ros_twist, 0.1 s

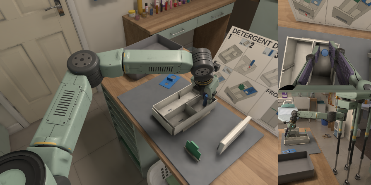R 873 -85 873, 41 -7 -91, -13 -99 1, 26. Camera 319 -242 1429, 50 51 -70, 66 -75 -8

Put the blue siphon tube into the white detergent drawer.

twist: {linear: {x: -0.005, y: 0.001, z: 0.041}, angular: {x: 0.00, y: 0.00, z: 0.00}}
gripper: {position: 0.026}
